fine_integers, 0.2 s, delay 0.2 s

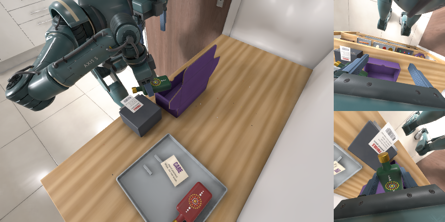R 412 -188 146, 6 15 -99, -88 48 1, 58. L 291 -30 229, 0 0 -100, 0 100 0, 110. Base. Camera 712 -426 545, -37 42 -83, 75 66 -1
41184,-18763,14629,-15300,25900,1402,5771,29096,-3026,22891,-9,31396,17,11000,0,0,0

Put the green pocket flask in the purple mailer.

43152,-10815,12906,-18707,23218,1957,4653,29125,-3043,22997,-8,31394,3,11000,8,0,0
